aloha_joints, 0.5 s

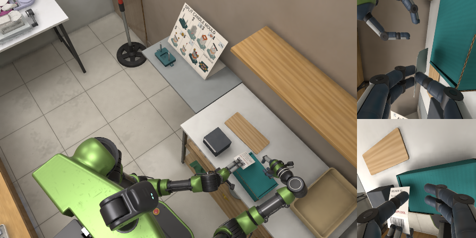R joints 13 27 85 63 -93 112, 664 -201 962, 16 38 -91, -32 -85 -42, 26, tips 0 -22 145, 12 21 147, -12 21 147. L joints -44 5 103 -22 -73 33, 582 -97 950, 97 -18 -17, -16 3 -99, 0, tips 0 5 144, 12 -8 146, -12 -7 147. Torso joints 617. Base. Camera 74 -147 2271, 32 31 -90, 70 -71 1
[-0.760, 0.084, 1.798, -0.381, -1.283, 0.576, 0.00, 0.000, 0.005, 0.144, 0.012, -0.008, 0.146, -0.012, -0.007, 0.147, 0.234, 0.478, 1.477, 1.108, -1.614, 1.954, 0.21, 0.000, -0.022, 0.145, 0.012, 0.021, 0.147, -0.012, 0.021, 0.147, 0.617, 0.000, 0.000, 0.000]

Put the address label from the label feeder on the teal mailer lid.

[-0.871, 0.276, 1.577, -0.362, -1.370, 0.653, 0.00, 0.000, -0.005, 0.140, 0.012, -0.002, 0.143, -0.012, 0.000, 0.143, 0.234, 0.476, 1.480, 1.109, -1.614, 1.954, 0.21, 0.000, -0.022, 0.145, 0.012, 0.021, 0.147, -0.012, 0.021, 0.147, 0.617, 0.000, 0.000, 0.000]
